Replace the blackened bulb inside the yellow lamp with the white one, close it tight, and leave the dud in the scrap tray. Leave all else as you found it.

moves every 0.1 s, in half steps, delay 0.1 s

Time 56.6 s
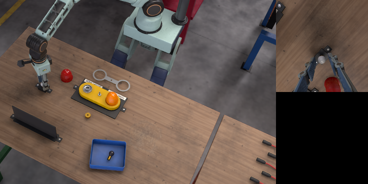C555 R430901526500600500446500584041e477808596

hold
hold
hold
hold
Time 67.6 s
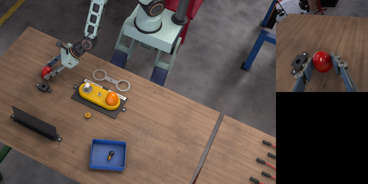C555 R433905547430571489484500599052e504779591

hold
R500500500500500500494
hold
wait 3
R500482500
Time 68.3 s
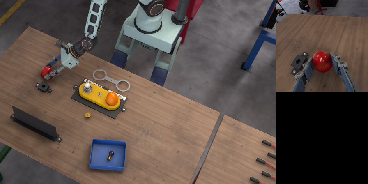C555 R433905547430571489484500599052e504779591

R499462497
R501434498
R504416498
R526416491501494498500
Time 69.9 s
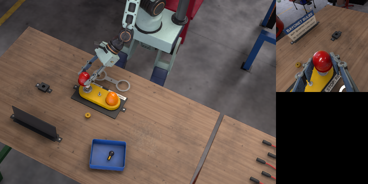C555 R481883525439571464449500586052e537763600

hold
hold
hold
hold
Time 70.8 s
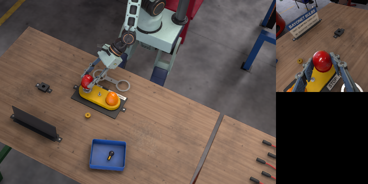C555 R483887524440571463448500585052e534764598

R501538503
R500528500
R500520500
R500516500
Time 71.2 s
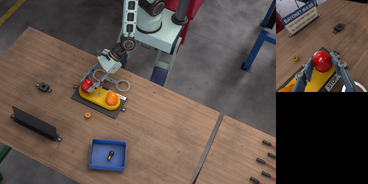C555 R483895524440571463447500585052e527768591

R502510501
hold
R500502500500500500500
hold
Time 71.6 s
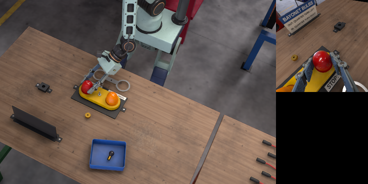C555 R483897524440571463447500585052e526769590

hold
R500502500500500500516
hold
hold
hold
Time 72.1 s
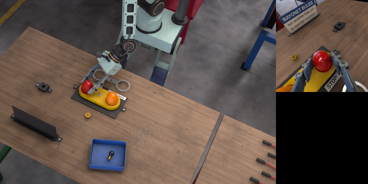C555 R484897524440571463447500585061e525770589

R500496500
R503480502
R510460507
R520432513501502496500
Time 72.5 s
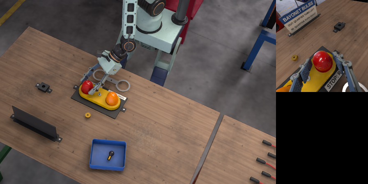C555 R484896525440571463447500585068e527768591

R525418520500508490472
R530440520496516481500
R530470520496522471500
R527488521497528464500
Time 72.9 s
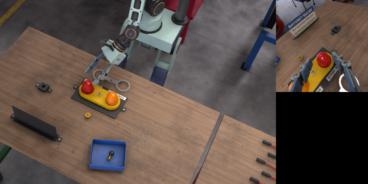C555 R489881529443575466453505588060e543761606

R529496522499532463500
R531504521500534461500
R535508524502540458500
R539508529503546456500
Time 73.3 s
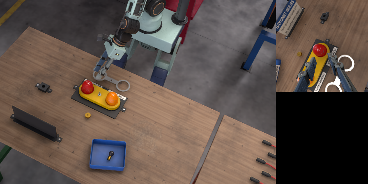C555 R495880533459588475477516596040e548760611

R542508531507550454500
R542506531510550456500
R539510529514548461500
R535518526515544467500
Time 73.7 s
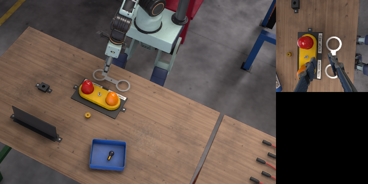C555 R504881540483598490518513598040e546760610

R524528518511532476500
R512538511506516487500
R504530505
hold
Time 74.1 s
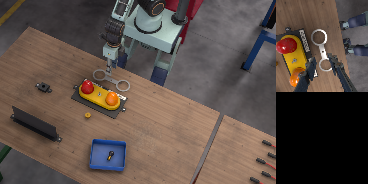C555 R510887544500600500541501591040e538762605

hold
hold
R500514500
R500532500
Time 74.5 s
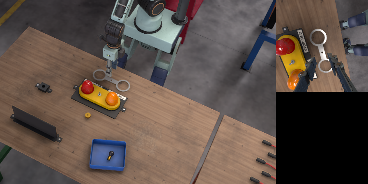C555 R510889544500600500542500591040e538762605

R500552500
R503564499
R503560499
R500546500
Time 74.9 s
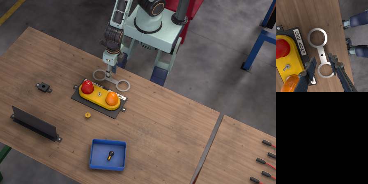C555 R510899544500600500541500591040e531765599

R502532501
R502522501
R500510500
hold
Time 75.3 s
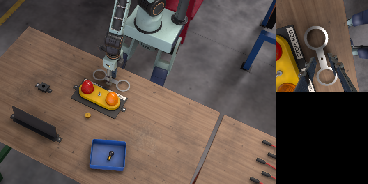C555 R510907544500600500541500591040e527767594

R500500500
R500500500500500500470
hold
hold
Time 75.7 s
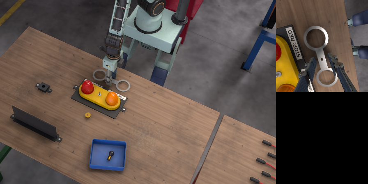C555 R510907544500600500541500591037e527767594

hold
hold
hold
hold
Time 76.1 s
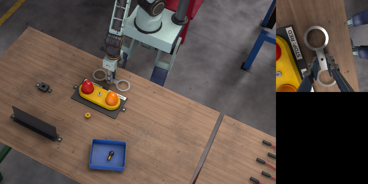C555 R510907544500600500541500591023e527767594

hold
R500482500
R498462499
R500434500
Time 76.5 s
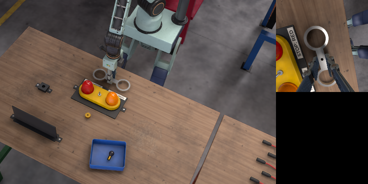C555 R510905544500600500541500591023e528767595

R499412497
R495408487
R486420471
R470452444
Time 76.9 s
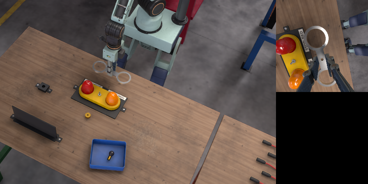C555 R509887542500600499541501591023e537762604

R462482421501502498500
R455500409
R458504412
R467504432
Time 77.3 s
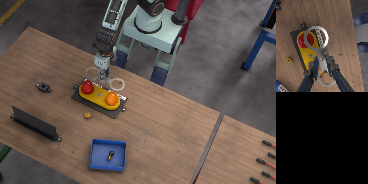C555 R501882525501600501542499591023e529766596

R479504457e472520474
R490502479e485510490
R497500493499500502500e497502498
hold
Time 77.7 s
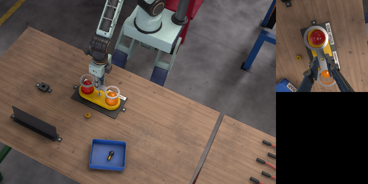C555 R497883517501600500542499591023e522771589

hold
R500512500
R500526500
R501536503
